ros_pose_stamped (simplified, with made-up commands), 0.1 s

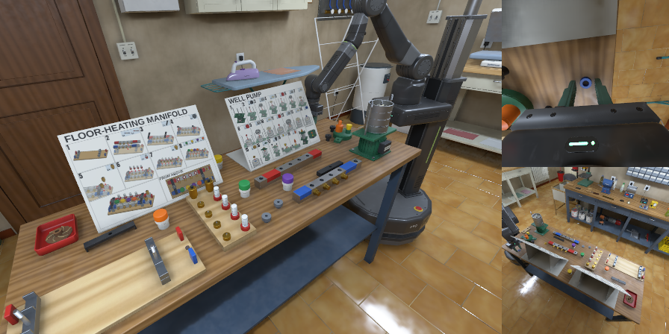R 583 -29 801, 0 0 -100, 39 -92 0, 35. Base. Camera 1131 1086 1297, -16 -84 -52, -98 21 -4
pose: {position: {x: 0.5834, y: -0.0288, z: 0.8009}, orientation: {x: -0.980, y: -0.197, z: 0.000, w: 0.000}}
gripper: {position: 0.0353}
base: {forward: 0.0000, left: 0.0000, turn_left: 0.000}

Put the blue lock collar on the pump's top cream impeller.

pose: {position: {x: 0.5833, y: -0.0291, z: 0.7942}, orientation: {x: -0.980, y: -0.197, z: -0.001, w: 0.000}}
base: {forward: 0.0001, left: -0.0001, turn_left: 0.000}
